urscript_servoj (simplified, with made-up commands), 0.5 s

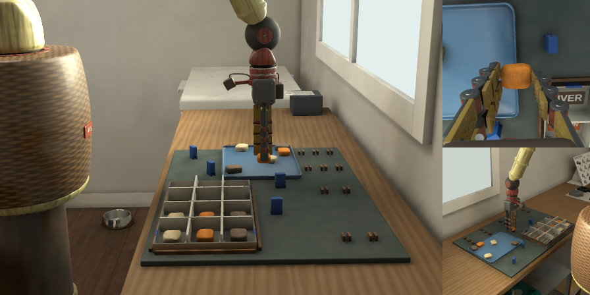R joints -5 37 40 77 0 25 3, 617 53 91, 1 0 -100, 4 -100 0, 39. Torso joints 423. Camera 583 -1283 487, -5 96 -28, 100 5 -2
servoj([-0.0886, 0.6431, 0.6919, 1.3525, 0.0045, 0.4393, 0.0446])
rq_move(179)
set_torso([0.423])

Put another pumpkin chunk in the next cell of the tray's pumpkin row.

servoj([0.0981, 0.5181, 0.7762, 1.5166, -0.0062, 0.3211, -0.1316])
rq_move(184)
